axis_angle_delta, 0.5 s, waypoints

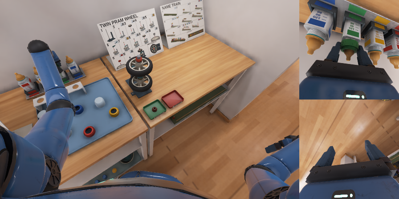R 367 -642 711, 0 0 -100, 0 100 0, 94. L 655 658 903, 39 42 -82, -74 67 -1, 53. Base. Head 7 55. Camera 102 9 1447, 57 7 -82, 12 -99 0

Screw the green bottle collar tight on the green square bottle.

right position: 0.0 0.0 -0.1
left rotation: 0.00 0.00 -1.00 51.0; gripper: 6.4
base: 0.0 0.0 0.0
